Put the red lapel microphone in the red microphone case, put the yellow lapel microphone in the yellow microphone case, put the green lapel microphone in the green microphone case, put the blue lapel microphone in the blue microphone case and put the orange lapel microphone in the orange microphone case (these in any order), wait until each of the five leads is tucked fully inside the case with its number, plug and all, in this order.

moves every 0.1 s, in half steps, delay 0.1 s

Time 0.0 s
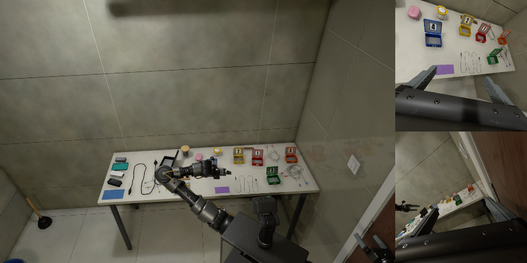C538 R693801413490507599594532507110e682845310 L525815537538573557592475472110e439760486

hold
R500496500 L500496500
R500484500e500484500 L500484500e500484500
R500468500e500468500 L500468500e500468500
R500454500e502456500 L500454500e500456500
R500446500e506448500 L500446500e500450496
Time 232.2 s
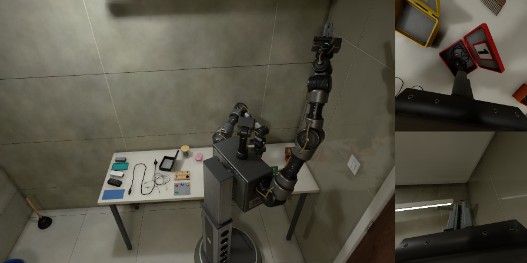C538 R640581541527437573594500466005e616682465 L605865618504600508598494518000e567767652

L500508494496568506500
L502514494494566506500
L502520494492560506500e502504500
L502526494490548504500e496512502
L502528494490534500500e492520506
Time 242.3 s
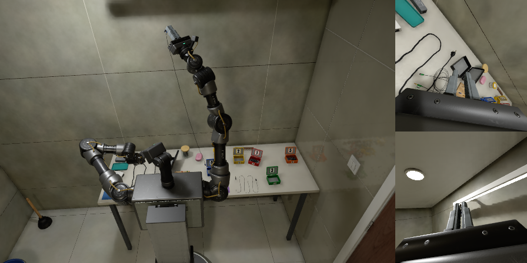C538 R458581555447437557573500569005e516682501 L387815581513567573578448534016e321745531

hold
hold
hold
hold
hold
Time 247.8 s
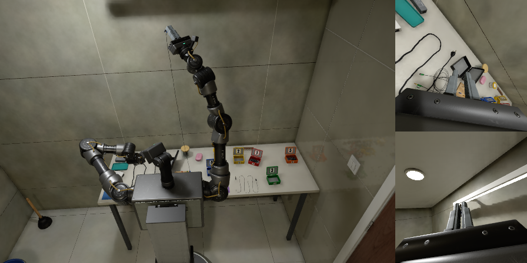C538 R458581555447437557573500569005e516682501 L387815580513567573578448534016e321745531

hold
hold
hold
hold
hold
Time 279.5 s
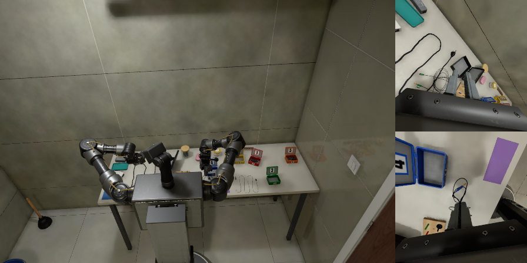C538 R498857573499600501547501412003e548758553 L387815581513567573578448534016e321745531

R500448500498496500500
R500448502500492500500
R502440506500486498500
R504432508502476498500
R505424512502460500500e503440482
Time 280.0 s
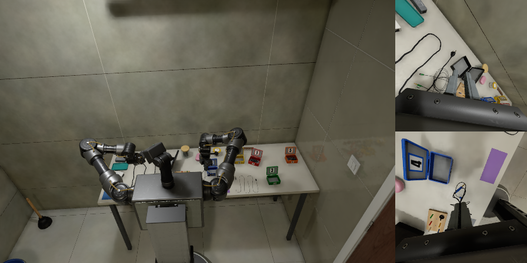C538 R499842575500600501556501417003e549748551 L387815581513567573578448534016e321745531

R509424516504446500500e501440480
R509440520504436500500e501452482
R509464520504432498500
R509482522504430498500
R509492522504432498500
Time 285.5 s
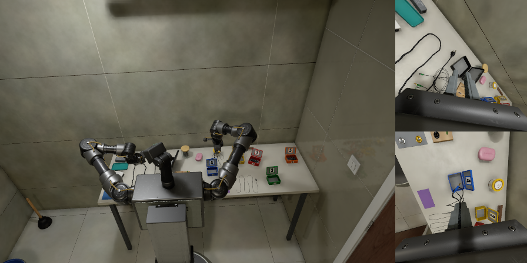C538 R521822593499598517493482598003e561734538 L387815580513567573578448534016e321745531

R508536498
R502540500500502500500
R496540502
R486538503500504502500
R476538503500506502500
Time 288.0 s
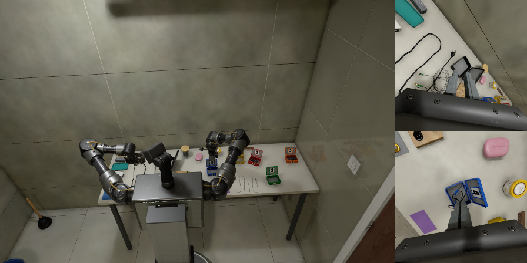C538 R511850596499599517510483598003e553752550 L387815580513567573578448534016e321745531

R498532500502502502500
R498538498502508502500
R500532500500520504500
R502524502498538508500
R504516506498556510500e502518502
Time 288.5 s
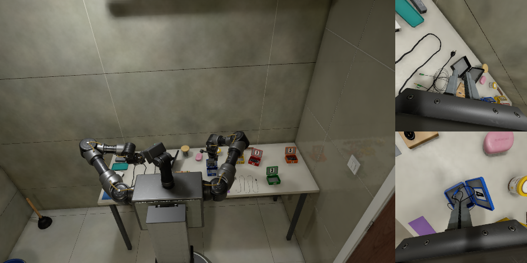C538 R511858596498598517525484595003e553758551 L387815581513567573578448534016e321745531

R504514506501566512500e500516502
R504512506501568512500e506522500
R504512504499566512500e506526500
R504512502499568512500e504520500
R504514502499568512500
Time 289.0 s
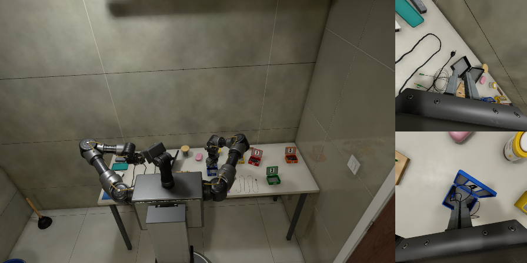C538 R512861598498598518577490563003e554764551 L387815580513567573578448534016e321745531

R504514502499568512500
R504516500499568512500
R502520498499568512500
R500522498499566512500
R500522496499566512500
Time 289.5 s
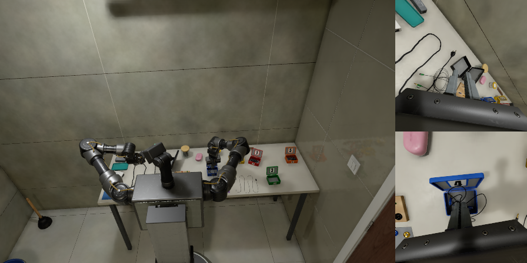C538 R513866598498598517600501507003e556771551 L387815580513567573578448534016e321745531

R500522496499568512500
R500520498501568512500
R500520498499568512500
R500518498499568512500
R500518500499568512500e500518498
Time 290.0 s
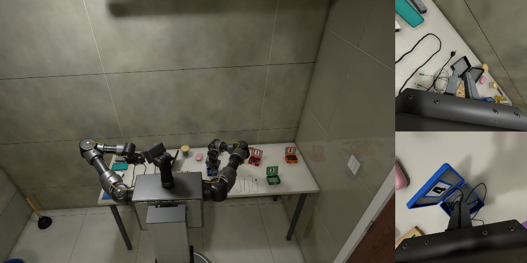C538 R512871597498598518585511448003e556778550 L387815580513567573578448534016e321745531

R500518500499568512500
R500516500499566512500
R500516498499562512500
R500514500498554510500
R500510500498540506500
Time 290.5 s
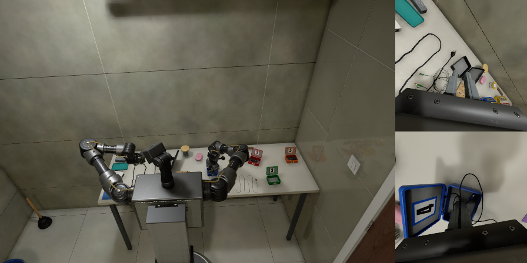C538 R513875597498598518542517411002e557784549 L387815580513567573578448534016e321745531

R500504500500522504500
hold
hold
hold
hold
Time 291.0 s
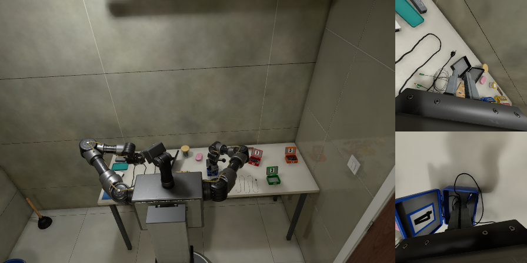C538 R513876597498598518532518407002e557785548 L387815580513567573578448534016e321745531

hold
R498500500500498498514 L504518500496506508534
R498498500500496496500 L510540500493512516500
R500486500 L514564499487518523500
R502472500 L518582499483522529500
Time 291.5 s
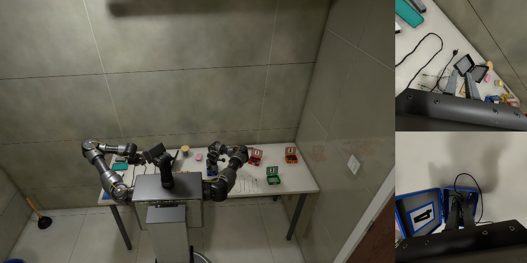C538 R512875597499598518534517408016e556784549 L389822580511572568586458530033e324749535

R502462498498502502500 L522596497480528535500
R504460496498506502500 L524604497478532537500e552544545
R507460488500516502500 L524596497480532533500e548542538
R509458482500524504500 L520584497481528527500e542540530
R511458477500528504500e523466489 L514564497485522519500
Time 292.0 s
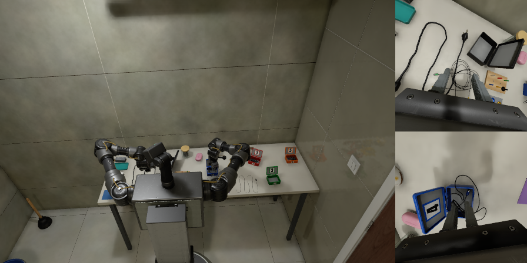C538 R514865595499598518524517405016e560779548 L395847580504585552599489510050e337760546

R511466477498526504500e520460491 L510544498489516513500
R507478486498518502500e510472496 L506522498494508506500
hold
R500498500
L498500500500500500500
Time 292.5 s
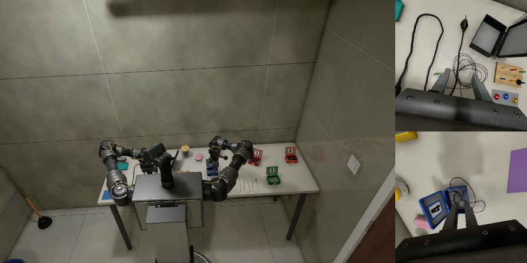C538 R515860592499599517511517402016e562773547 L396854580502588547600496503050e340763548

hold
L500500500
hold
hold
hold
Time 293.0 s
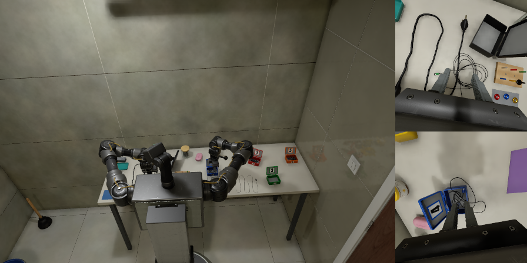C538 R515860592500599517511517402016e562773547 L396854580502588547600496503050e340764548

hold
hold
R524502495494504502534
R546508492488508503500
R554520491484510501500
R546530494482508501500
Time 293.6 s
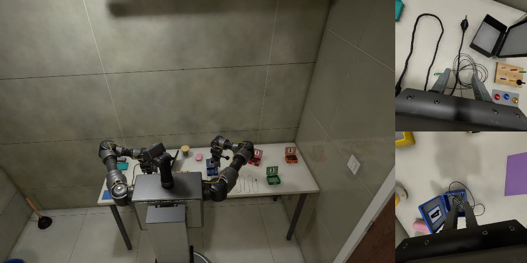C538 R521861591499599512507512401026e565774545 L396854580502588547600496503050e340764548

R528542497484504499500
R510548498486502499500
R502546498
R502544500
R502540500
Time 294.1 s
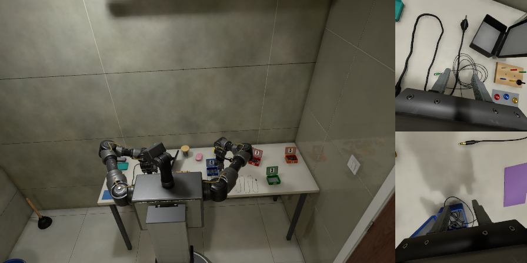C538 R526872590500600500504500400050e561781547 L396854580502588547600496503050e340764548

R500536500500500500500
R500522500
R498508500
hold
hold
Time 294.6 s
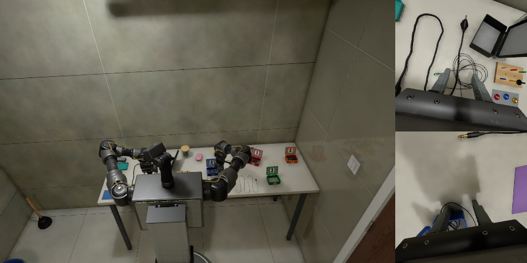C538 R526878590500600500504500400050e560784547 L396854580502588547600496503050e340764548

hold
hold
R502506490
R503510480500504498500
R502508468500506498500
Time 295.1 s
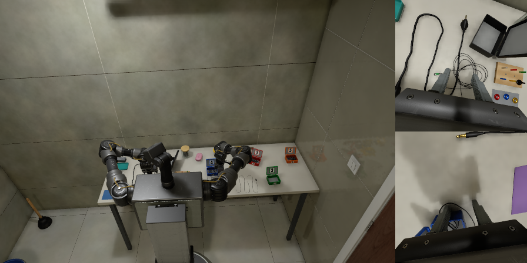C538 R527879588500600500503500400050e561784546 L396854580502588547600496503050e340764548

R502502458500510500500e525496485
R498500454500516500500
R492500456500524500500
R480500461500534500500
R474500461498542500500
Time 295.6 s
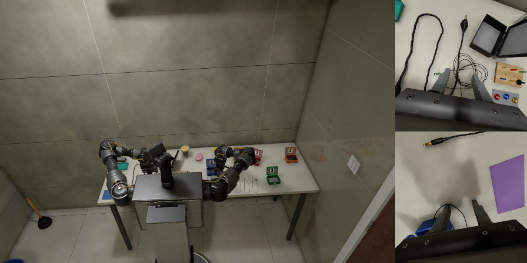C538 R525880577500600501485501401050e567785542 L396854580502588547600496503050e340764548

R470500463498546500500
R472496467500546500500
R481478483500536500500e498484504
R492458498500526502540e498460508
R494448508500526502540e495446512
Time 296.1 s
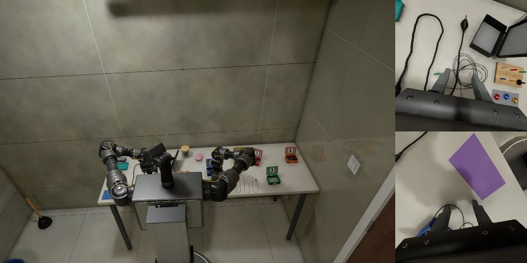C538 R519875572500600501452501412050e567783543 L396853580502588547600496503050e340763548

R495452512498534500540e491450512
R489462519498548500540e479450519
R485474523500562500540e477468519
R481480525500568500527e477486517
R481480525500568500500e477484515
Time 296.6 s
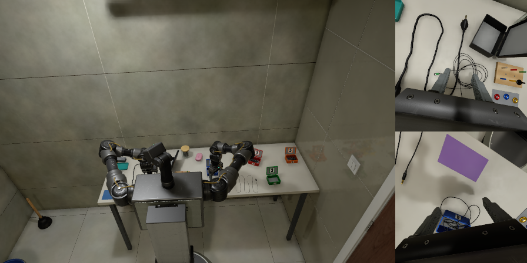C538 R516866576500600500418500443110e563773547 L396854580502588547600496503050e340764548

R483480527500566500500e475478515 Le500498500
R483482525500566500500e479488515
R485484521500556500500e483494511
R489488515500542500500
R494494508500522500500
